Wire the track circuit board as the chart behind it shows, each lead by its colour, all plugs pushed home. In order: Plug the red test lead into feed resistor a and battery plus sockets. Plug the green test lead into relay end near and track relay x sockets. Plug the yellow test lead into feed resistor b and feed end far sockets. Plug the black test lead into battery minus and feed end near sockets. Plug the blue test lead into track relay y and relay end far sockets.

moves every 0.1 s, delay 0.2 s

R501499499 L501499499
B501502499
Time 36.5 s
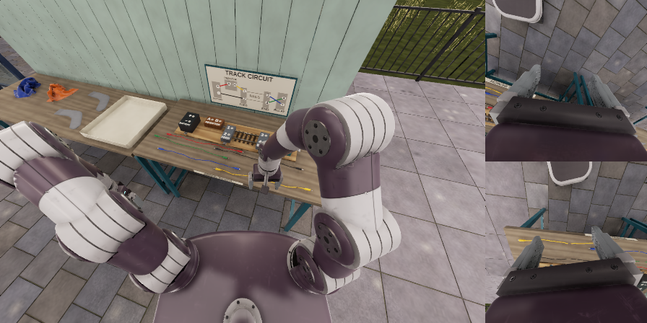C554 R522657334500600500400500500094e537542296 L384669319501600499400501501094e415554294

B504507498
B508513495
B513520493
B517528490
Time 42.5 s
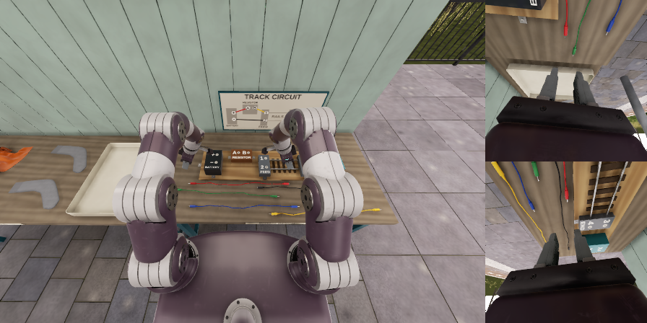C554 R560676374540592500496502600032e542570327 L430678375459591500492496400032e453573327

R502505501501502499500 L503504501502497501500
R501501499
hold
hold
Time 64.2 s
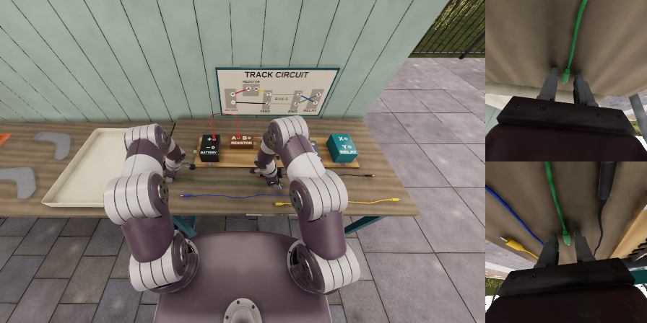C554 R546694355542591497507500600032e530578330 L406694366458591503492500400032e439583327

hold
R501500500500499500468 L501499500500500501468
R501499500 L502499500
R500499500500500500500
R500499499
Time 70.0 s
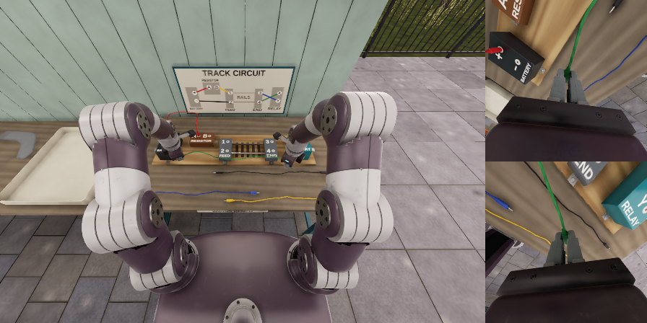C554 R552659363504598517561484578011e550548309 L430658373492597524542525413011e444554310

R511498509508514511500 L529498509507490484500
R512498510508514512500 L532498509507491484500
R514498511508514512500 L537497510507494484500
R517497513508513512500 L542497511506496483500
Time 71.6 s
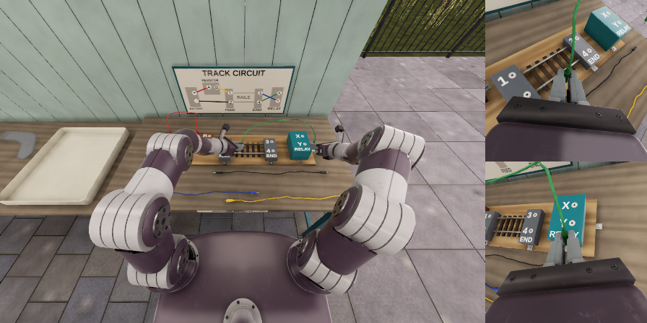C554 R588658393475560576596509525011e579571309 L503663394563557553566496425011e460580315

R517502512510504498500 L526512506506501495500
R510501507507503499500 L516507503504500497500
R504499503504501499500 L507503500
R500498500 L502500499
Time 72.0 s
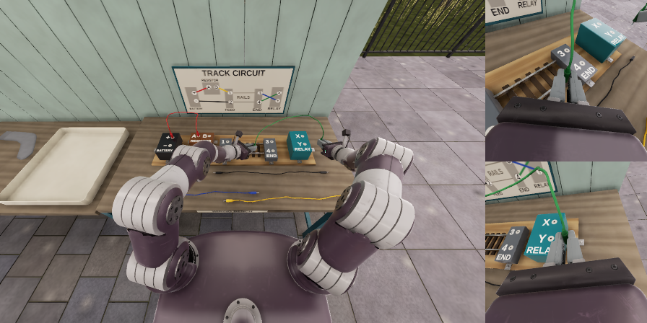C554 R600660401484544588598501517011e583582311 L519670398569544557564499423011e467595318

hold
hold
hold
hold
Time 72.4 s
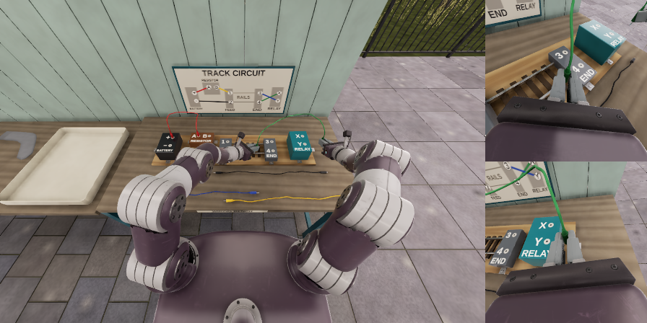C554 R601659402485542590599500517011e583583311 L521671399569543558564500423011e467596318

hold
R497498499 L498499499
R496498500 L497499499
hold
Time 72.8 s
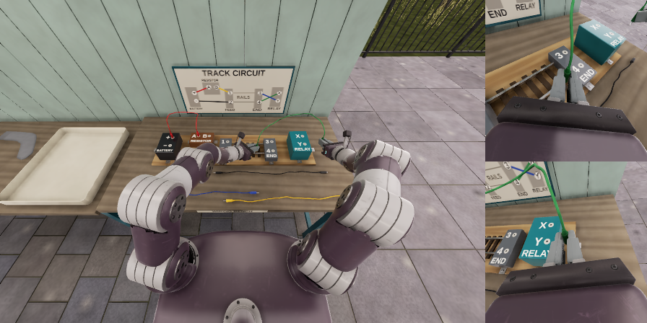C554 R601660402485542589599500517011e583583311 L521671398570543558564500423011e467596318

hold
hold
R496499503 L505499500
R492500509 L511500501501501500500
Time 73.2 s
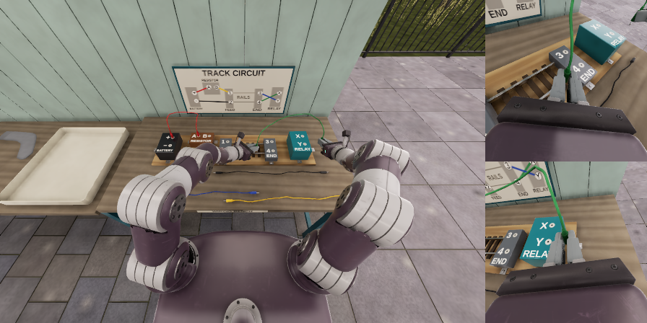C554 R600659402485542589599500517011e583583311 L521671398570543558564500423011e467596318

R486500517 L520501503
R481501524 L527501504
R479501527500501500500 L532502504
R478501528 L533502504
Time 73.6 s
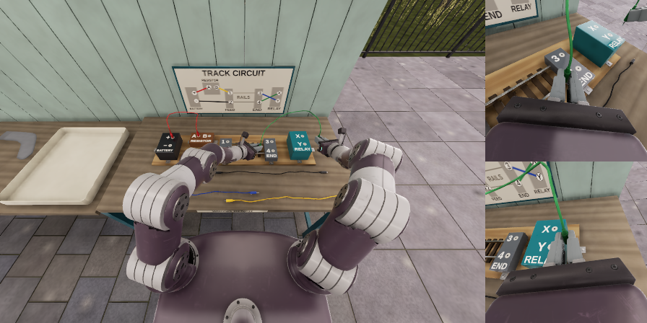C554 R595660409484542589599500517011e580585315 L529671400570542557563500423011e471599320

R479502525 L530502504
R482503521 L525503503
R488504515 L517505502
R492504509 L510505500
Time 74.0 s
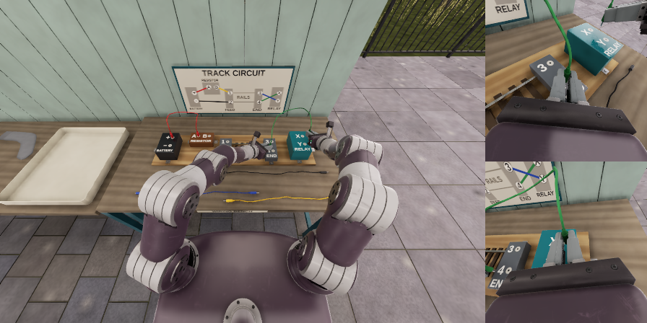C554 R586662419485542589599500516011e575589321 L541673402570542558563500423011e478603321

R495503504 L505503500
R496502501 L502502499
R498500500 L500500499
hold
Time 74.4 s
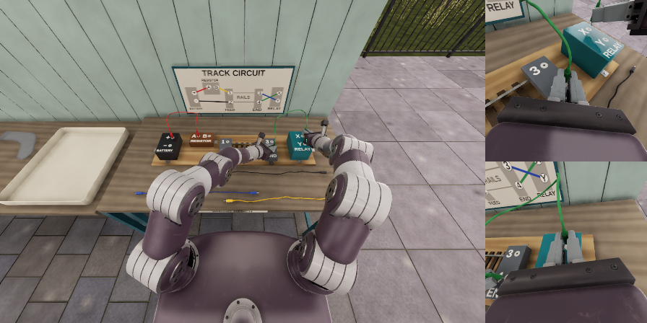C554 R584664422485542589599500516011e574591323 L545675402570542558563500423011e480606321

hold
L499499499
hold
hold
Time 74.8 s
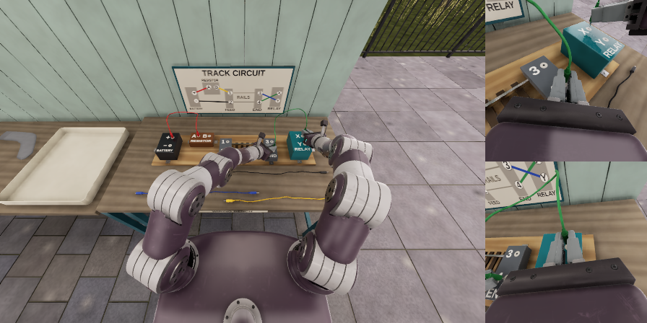C554 R584664423485542589599500516011e574592323 L545675403570542558563500423011e480606321

hold
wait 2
R499499498 L500499499
R499500498 L500500500
R499502498 L500502500
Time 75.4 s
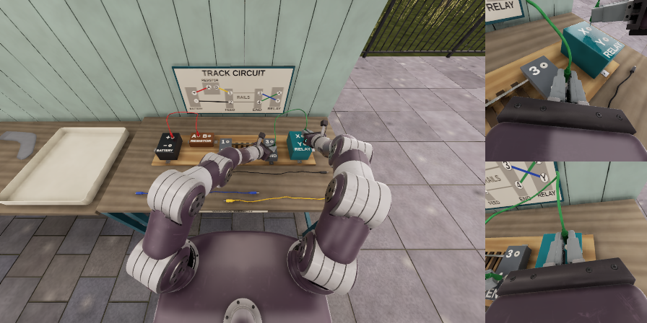C554 R584664422485542589599500516011e574592323 L545675403570542558563500423011e480607321

R499503499 L499504499
R499503499 L499504499
R499503499 L499504499
R499503498 L499503499
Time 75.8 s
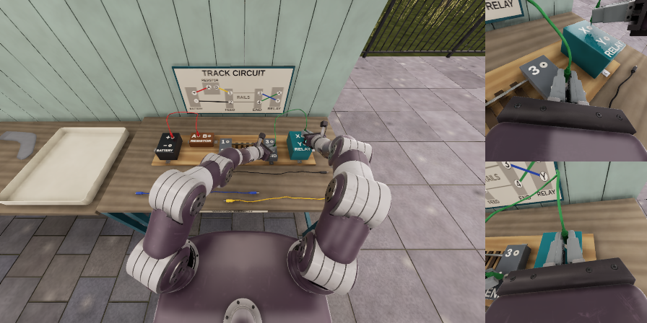C554 R584665422485542589599500516011e574593323 L545677403570542558563500423011e481608322

R499503499 L499503499
L499503499500500500500
hold
hold
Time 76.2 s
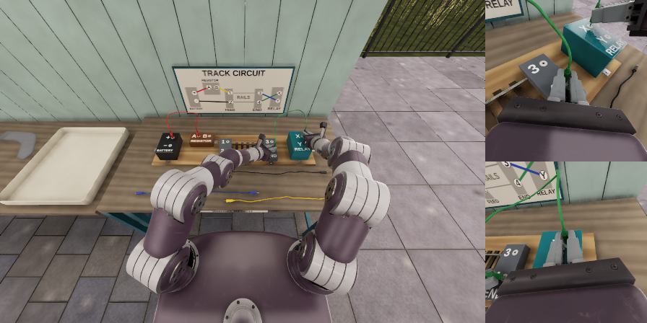C554 R584667423485542590599500516011e574594324 L545678403570542558563501423011e481609322

R499505499 L499506499
R499509499 L499509499
R499511499 L499511499
R499512499 L499513499
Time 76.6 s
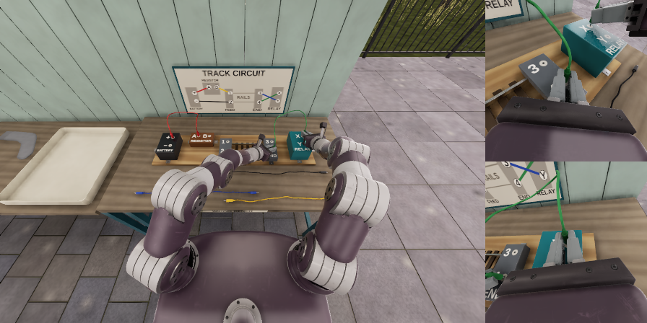C554 R584667423485541590599500516011e575595325 L545679404570541558563501423011e481611323

R499515499 L500516499
R499517499 L500518499
R499517499 L500515499
hold
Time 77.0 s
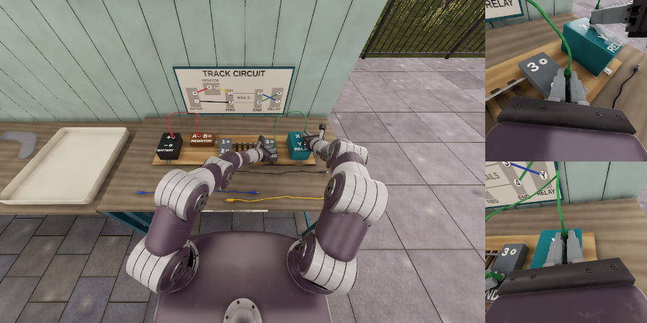C553 R585669424485540591599500516011e576598326 L546680405571539559563501423011e482614324

hold
hold
R499513499 L500514499
R499509499 L500510499
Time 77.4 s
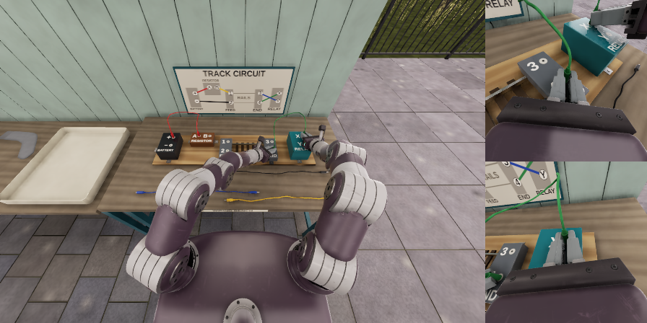C553 R585669424485539591599499516011e576599326 L546680405571539559563501423011e482614324

R499504499 L500505499
R499500499 L500501499
R499497499 L500498499
L500497499
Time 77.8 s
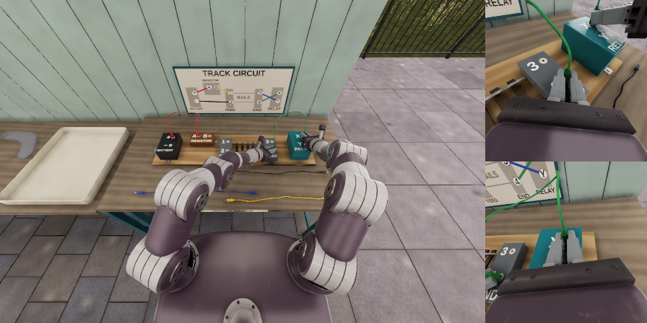C553 R585669423485540590599500516011e575597325 L545680404571540558563501423011e481612323

hold
hold
hold
R499497499500500500518 L499497498501500499518
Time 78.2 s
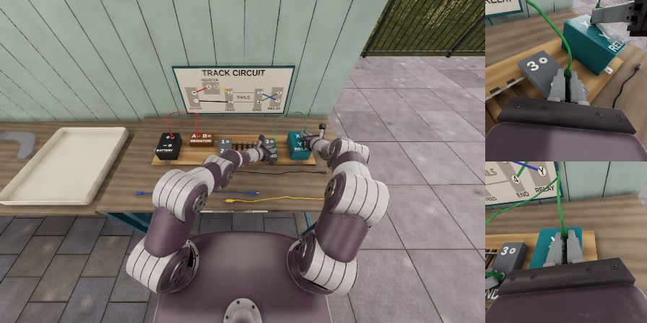C554 R584669422485542589599500516011e574595324 L545680403570542558563500423011e481611322

hold
L499498498500500500500
hold
hold
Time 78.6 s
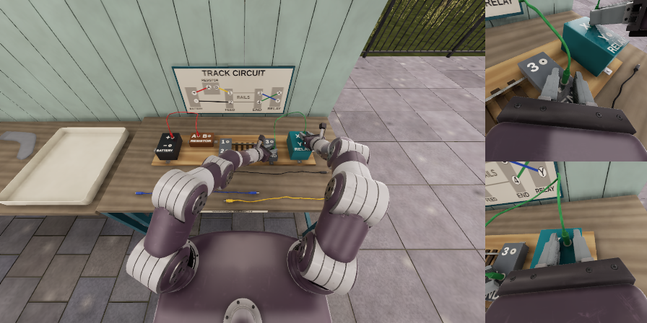C554 R584668422485542589599500516029e574595324 L545679403570542558563501423029e481610322

hold
hold
R499497497 L498498498
R500495494 L496496496
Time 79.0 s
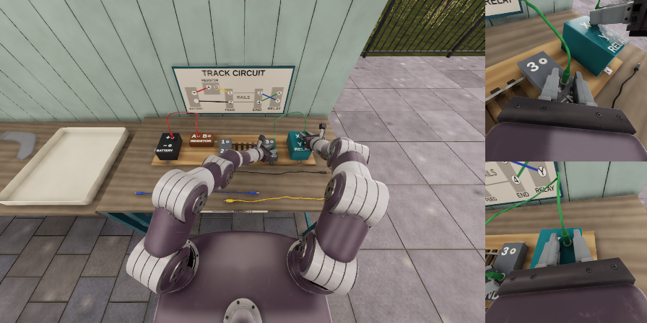C554 R584669422485543589599500516029e574595324 L545680403570542558563500423029e481610322

R501493489500499499500 L492493492
R502491483499499498500 L488490489499501500500
R503490478496497497500 L486486485497502502500
R504491476493495495500 L483484481495503504500
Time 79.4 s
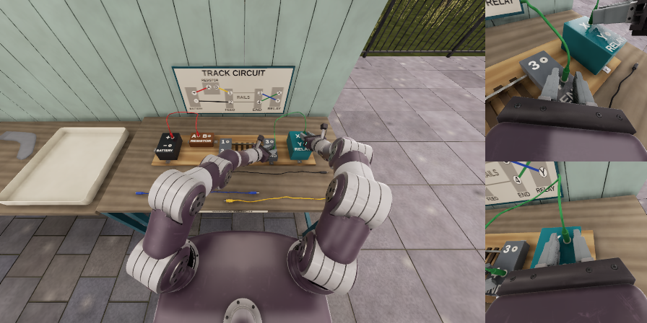C554 R585666418485543589599499517029e575591321 L542677400570542557563500422029e479607320

R506493475491494492500 L483481477493505506500
R508496475489492490500 L483480474491506507500
R509498474487491489500 L482481472490507509500
R509499474486491489500 L482482472489507510500
